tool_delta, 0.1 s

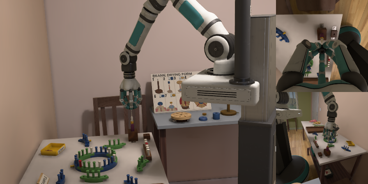R -58 469 1779, 0 100 0, 64 0 -77, 20, tips 0 -17 145, 17 -6 145, 11 15 146, -11 15 145, -17 -6 145. Base. Camera 1339, -1 22 98, 100 5 0

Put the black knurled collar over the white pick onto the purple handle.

R499500510500500500485t500510495i486505492m491486491r509487492l514506491 B500500500
